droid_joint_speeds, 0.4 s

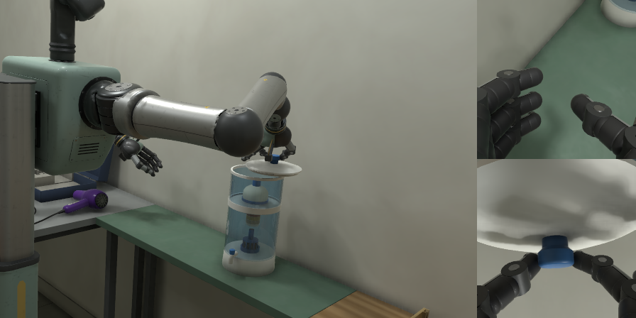R joints 106 92 -89 122 -58 7 4, 536 -359 1182, 61 38 -70, -53 85 0, 24, tips 0 -22 145, 23 87 141, 0 20 146, -23 78 145. L joints 22 57 -22 108 -58 3 142, 553 200 1004, 38 -71 -60, -88 -47 0, 25, tips 0 22 145, 23 -21 147, 0 -21 146, -23 -21 146. Torso joints 804. Camera -698 -1248 1506, 75 62 -22, 65 -75 9

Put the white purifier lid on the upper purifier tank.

[-0.06, -0.09, 0.03, 0.26, 0.05, -0.21, 0.29, 0.92, 0.000, 0.000, 0.000, 0.000, 0.000, 0.000, 0.000, 0.000, 0.000, 0.000, 0.000, 0.000, 0.00, 0.00, 0.00, 0.00, 0.00, 0.00, 0.00, 0.80, 0.000, 0.000, 0.000, 0.000, 0.000, 0.000, 0.000, 0.000, 0.000, 0.000, 0.000, 0.000, 0.000]
